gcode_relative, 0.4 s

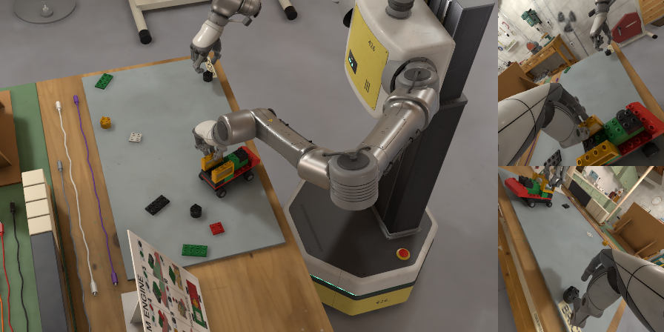R 491 -308 57, 0 0 -100, 85 52 0, 22, tips 15 24 122, 17 77 123, 7 47 80, -11 44 72. L 583 93 115, 1 -1 -100, -39 92 -1, 10, tips 16 -36 134, 26 -62 135, 6 -63 135, -11 -47 60. Base. Camera 900 1288 1518, -22 -61 -76, -96 29 4

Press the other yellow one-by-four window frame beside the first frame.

T2 G91 G1 X0.5 Y0.2 Z-1.7 A0.0 B0.0 C0.0 S0.0
T2 M100 (thumb) -0.5 0.1 0.0
